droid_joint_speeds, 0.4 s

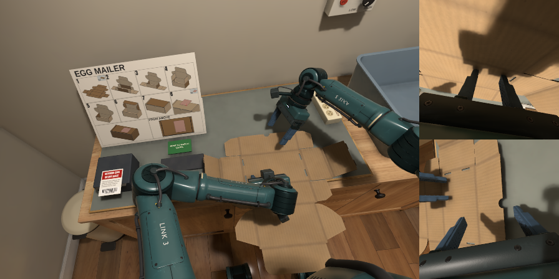R joints 74 10 -72 40 -83 89 -67, 566 -52 73, -25 41 -88, 97 13 -22, 90. L joints 76 20 -108 116 32 -86 109, 422 34 30, 59 2 -81, -3 100 0, 40. Torso joints 361. Base. Camera 163 174 718, 53 2 -85, -10 -99 -8

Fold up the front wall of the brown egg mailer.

[-0.17, 0.30, 0.00, 0.38, -0.02, -0.12, 0.10, 0.18, 0.00, 0.00, 0.00, 0.00, 0.00, 0.00, 0.00, 0.63, 0.000, 0.000, 0.000, 0.000]
